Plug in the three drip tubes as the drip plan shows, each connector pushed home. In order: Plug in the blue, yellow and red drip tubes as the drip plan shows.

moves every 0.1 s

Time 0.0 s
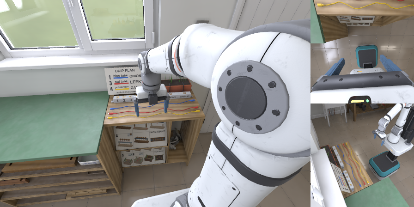C542 R495605355500600501598500519110e527515274

hold
R496500505499503501500
R489500513497508503484
R481500525494514504500
R474501534491519506478
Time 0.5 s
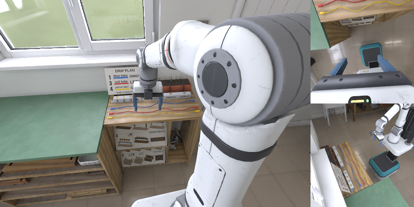C542 R489605363495600495600505504090e524516282

R469503540489522508500
R467504541489524508478
R467505541490524508500
R467506541490524508477
R468507541489524508500
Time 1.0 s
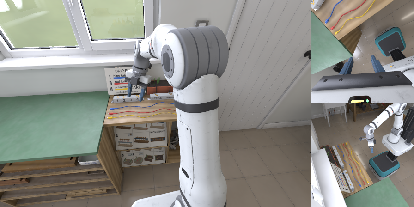C542 R472608385475595481590515459050e515524309

R468508541489524509478
R467509540490524509500
R467509540490524508500
R468510541490524508500
R468511541490524509500
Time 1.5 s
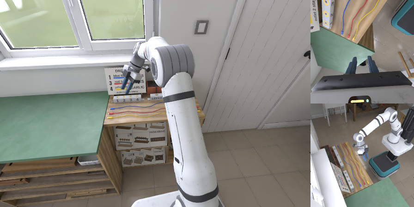C542 R456612405454586479564515425032e509539332

R468512540490524509500
R468513540490524508500
R469513539490524508500
R471513537491523508500
R476511530493519507500
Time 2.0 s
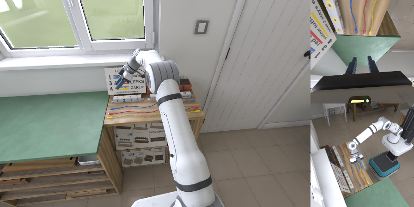C542 R439619426435575487524504403032e504557347

R482508521495514505500
R490504512497508503500
R496501505499504501500
hold
hold
